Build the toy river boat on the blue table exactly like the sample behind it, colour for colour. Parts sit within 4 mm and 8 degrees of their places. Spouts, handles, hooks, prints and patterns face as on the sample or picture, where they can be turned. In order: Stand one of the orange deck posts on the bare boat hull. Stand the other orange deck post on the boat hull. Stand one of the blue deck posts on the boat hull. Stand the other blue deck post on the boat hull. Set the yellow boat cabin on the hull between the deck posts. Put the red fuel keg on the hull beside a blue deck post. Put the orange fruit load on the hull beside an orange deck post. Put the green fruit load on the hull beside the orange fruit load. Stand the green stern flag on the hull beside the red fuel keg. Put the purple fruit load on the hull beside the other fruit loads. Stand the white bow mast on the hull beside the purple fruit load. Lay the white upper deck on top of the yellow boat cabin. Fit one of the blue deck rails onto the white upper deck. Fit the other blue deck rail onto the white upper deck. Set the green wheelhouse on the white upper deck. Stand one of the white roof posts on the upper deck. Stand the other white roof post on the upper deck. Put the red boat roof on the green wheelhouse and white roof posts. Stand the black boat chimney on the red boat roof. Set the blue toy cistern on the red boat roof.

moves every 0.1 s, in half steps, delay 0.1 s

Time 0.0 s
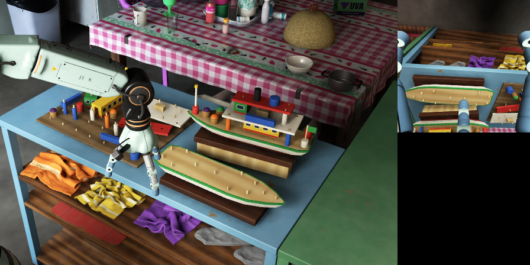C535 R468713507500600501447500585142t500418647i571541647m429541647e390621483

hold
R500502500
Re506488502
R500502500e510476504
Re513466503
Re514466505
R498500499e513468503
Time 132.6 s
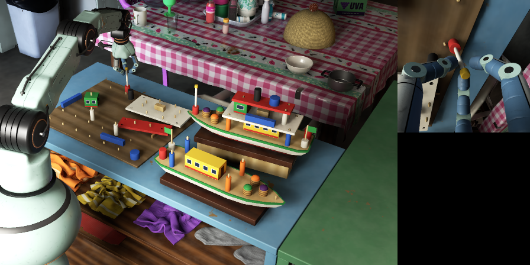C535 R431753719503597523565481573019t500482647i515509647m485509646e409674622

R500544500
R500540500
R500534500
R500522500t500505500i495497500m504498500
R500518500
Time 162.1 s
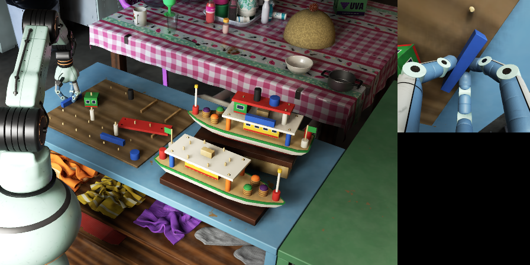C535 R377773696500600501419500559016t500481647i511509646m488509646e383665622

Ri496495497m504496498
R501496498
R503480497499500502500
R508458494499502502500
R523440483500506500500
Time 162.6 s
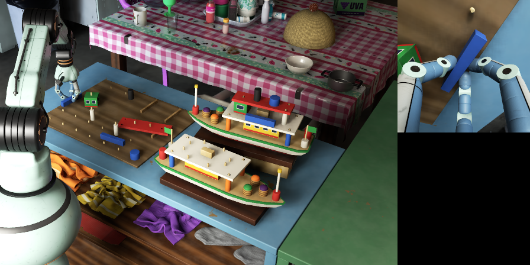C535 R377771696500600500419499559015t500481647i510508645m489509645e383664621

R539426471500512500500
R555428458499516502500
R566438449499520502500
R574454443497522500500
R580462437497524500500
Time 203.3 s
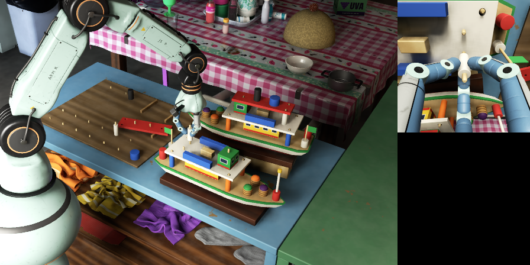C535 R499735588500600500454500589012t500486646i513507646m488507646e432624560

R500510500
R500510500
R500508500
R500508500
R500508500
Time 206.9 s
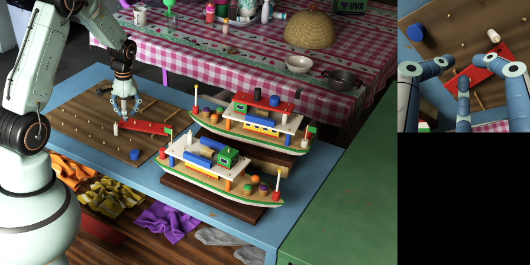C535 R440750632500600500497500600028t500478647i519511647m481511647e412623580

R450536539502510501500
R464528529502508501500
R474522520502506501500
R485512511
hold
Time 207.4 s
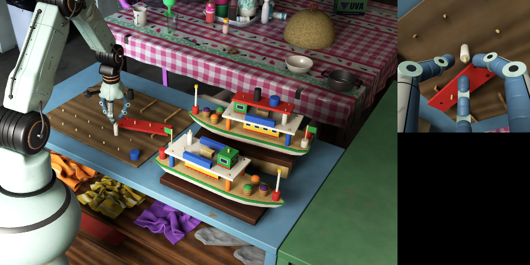C535 R429758640499600501506500600028t500478647i519511647m481511647e409628589

hold
hold
R504516501
R507530504
R505536504
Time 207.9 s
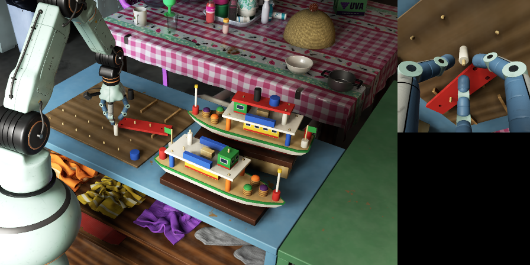C535 R430760641499600501506499600028t500478647i519511647m481511647e410629590

R502534501
R500528500
R498524499
R500516500
R500510500
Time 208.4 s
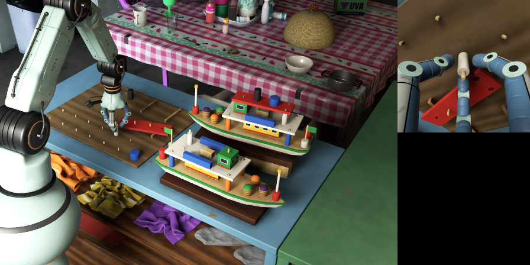C535 R430768641499600501506499600028t500478647i519511647m481511647e412634595

hold
R500502500
Rt500505500i495497500m505497500
hold
Rt500505500i495497500m505497500
Rt500505500i494497500m505497500
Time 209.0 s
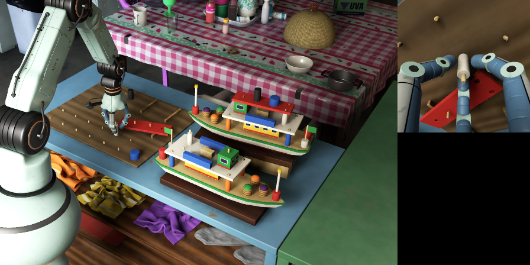C535 R430769641499600501506499600021t500481647i516509647m484509647e413635596

Rt500505500i495497500m505497500
Rt500505500i494497500m505497500
Rt500502499i496498498m504498498
Rt500505497i492495495m508496495
Rt500509495i488493492m512493492
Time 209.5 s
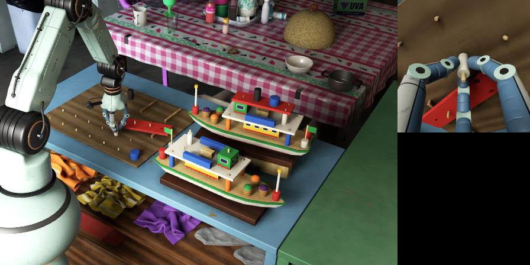C535 R430769641499600501506499600013t500485647i512507648m487507648e412635596

Rt500509495
hold
hold
R501480498
R504458495
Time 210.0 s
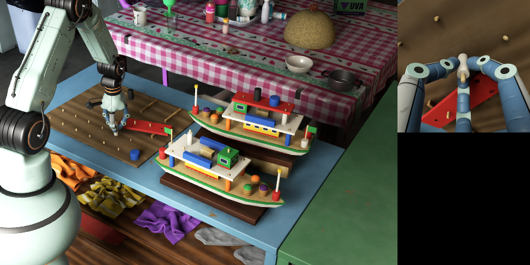C535 R430769641499600501506499600011t500486646i512506647m488506647e412635596

R519444482500502500500
R536442465500504500500
R552442450500506500500
R559446442498508499500
R563448438497508500500
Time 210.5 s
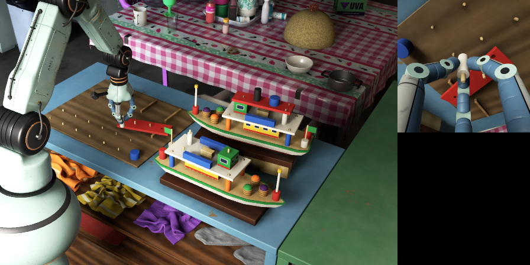C535 R439754632499600501509499600011t500486646i512506647m488506647e412626584

R564450436497508500500
R567452436498508499500
R564454439498506499500
R565456438498506499500
R567456436498508499500
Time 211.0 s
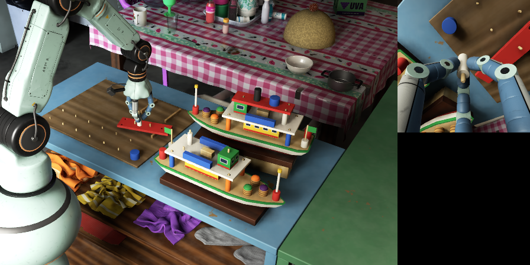C535 R457740615500600501516499599011t500486646i512506647m488506646e414619570

R565460435500508500500
R568462435498508499500
R569470433497508500500
R571478432497508500500
R572486430498508499500
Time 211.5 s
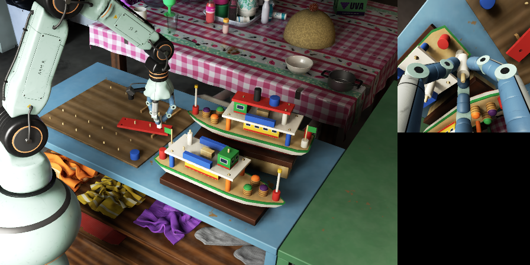C535 R476730597499600501523499597011t500486646i512506647m488506646e416616560

R569492433498508499500
R560500441498506499500
R549508453498506499500
R533518468
R519522482
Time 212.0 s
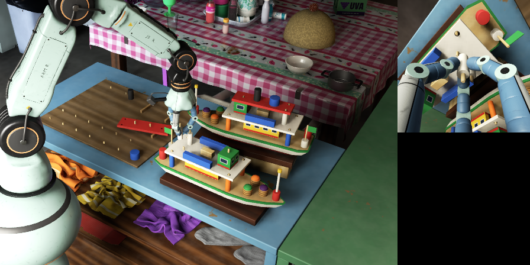C535 R492730581500600500530500596011t500486646i512506647m488506646e424619556

R507516492
hold
R499500502m510493494
hold
hold
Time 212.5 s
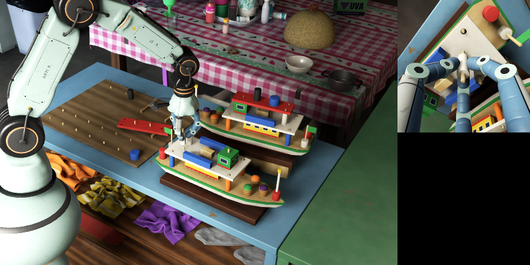C535 R494733580500600500530500596011t500486646i512506647m488506647e427620556

R500504500
R500508500
R500510500
R500510500
R500510500
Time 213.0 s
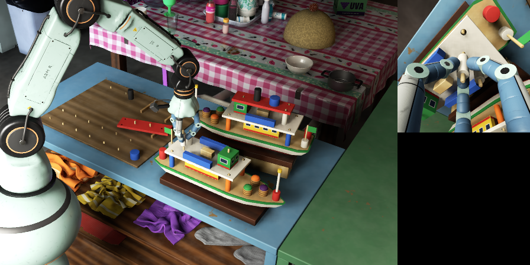C535 R494734580500600500530500596011t500485646i512506647m488506647e428620557

R500510500
R500510500
R500510500
R500510500
R500510500
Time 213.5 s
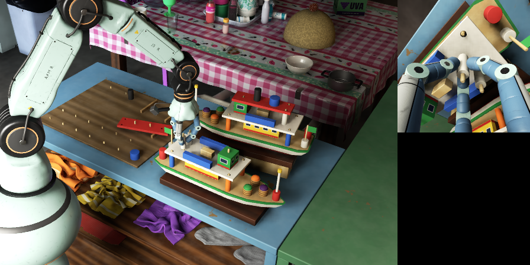C535 R494737580500600500530500595011t500485646i512506647m488506647e429621557

R500508500
R500508500
hold
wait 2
Rt500504498i495496497m505497497
Rt500499500i499500500m501500500
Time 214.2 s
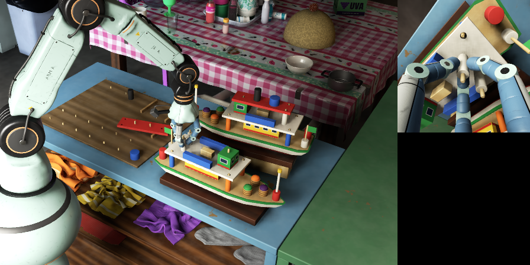C535 R494739580500600500530500595011t500485646i512506647m488506647e430622557

Rt500498500i502501500m498501500
Rt500496500i503502500m496502500
Ri503502500
hold
Ri503502500m498502500
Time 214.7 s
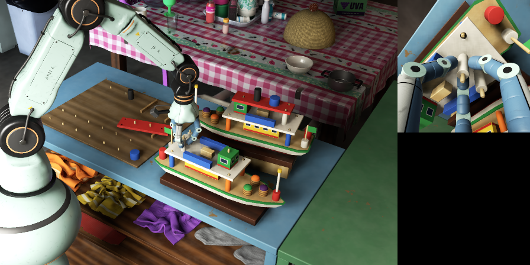C535 R494739580500600500530500595019t500481647i514508647m485508647e430622557

hold
R500492500
R500476500
R500468500
R500470500
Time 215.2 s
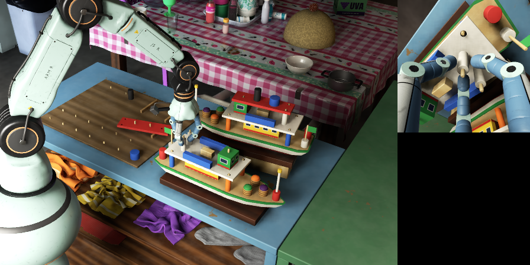C535 R494736580500600500530500595023t500481647i517510647m483510647e429621557

R500478500
R500484500
R500490500
hold
hold
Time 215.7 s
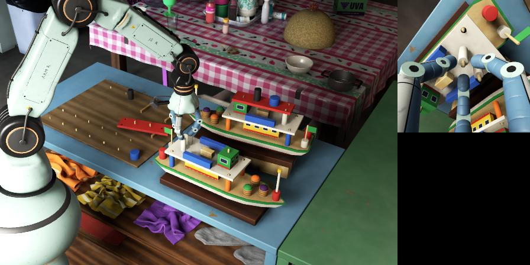C535 R494731580500600500530500595023t500481647i517510647m483510647e426619556

hold
Rt500497501i502502501m498502501
Rt500482505i515509505m485509505
Rt500464505i534520505m465520505
Rt500446500i546527500m454527500
Rt500454495i540523495m460523495
Rt500473495
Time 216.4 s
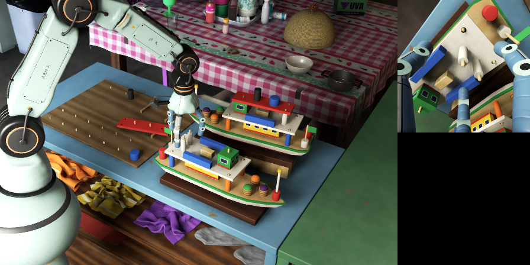C535 R494731580500600500530500596110t500436652i554531652m446531652e426620556

Rt500490497
Rt500497499
hold
hold
R494486516500492500500t500513500i490494500m510494500
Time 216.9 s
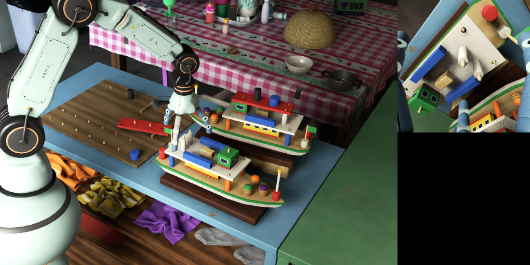C535 R494731580500600500530500596142t500418647i570541647m429541647e426620556

R484474534500484500500t500513500
R474474554500476500500t500511499i491495499m509495499
R467484567502470501500t500506499i492495499m509495499
R465494576502466501500t500506500i491495500m510494500
R463500582500464500500t500505500i490494500m511494500
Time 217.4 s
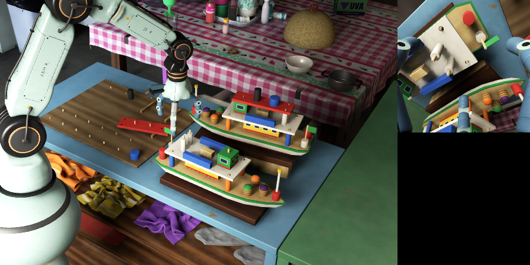C535 R488726593500600500510500600116t500433647i557533647m443533646e422618558

R460506585500462500500t500506500i490494500m511494500
R461508580502462501500t500507500i490494500m510494500
R461514583502460501500t500508500i490494500m510494500
R461522583502462501500t500508500i490494498m510494496
R463538579502464501500t500508500i490494494m510494493
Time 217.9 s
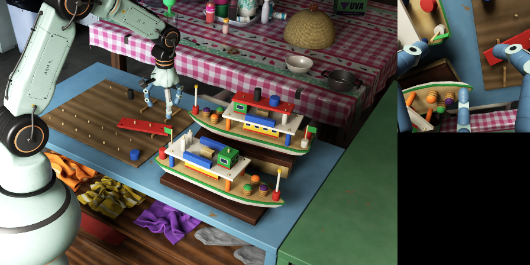C535 R477728616500600500473500596086t500443647i542524647m459524646e420620567

R464556575503466500500t500509500i490494490m512493487
R469572569503468500500t500509500i489494488m511494490
R470582561502472501500t500512494i490495491m510494493
R471588560502474501500t500512490i491495496m509495498
R474586557501474498500t500512487i492495498m510494499
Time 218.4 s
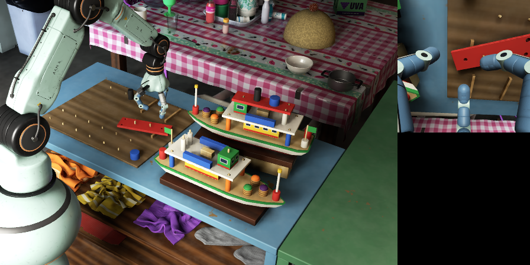C535 R467747635499600500445499584050t500459644i526515633m476514633e423629581

R475578550501476498500t500511491i490494500m505497500
R479566542503480500500t500509495i495497499m505497499
R485552532502486501500t500507499i495497500
R490538520500490500500t500505500
R494520510501494498500t500505500i498499500
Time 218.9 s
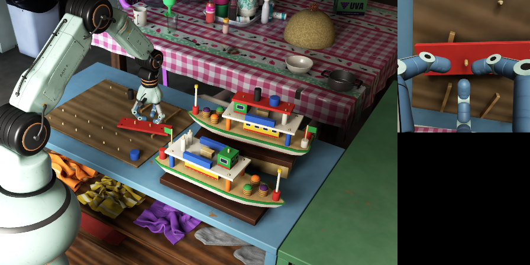C535 R462765647499600500430499572026t500474633i516509633m484509632e427642595

Rt500507500
hold
Rt500500499i499499500
Rt500501498i496498498m504497498
Rt500500499i499500500m500500501
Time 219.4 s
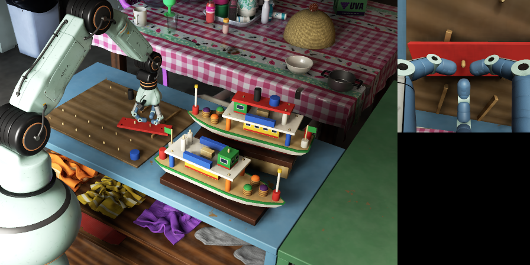C535 R461767648500600501429499571020t500480632i515508633m485509632e427643596

Rt500503500i498499499m502499499
Rt500505499i496498498m504498498
Rt500502501i502501501m499501501
R502506501t500500501m498501501
R502510501
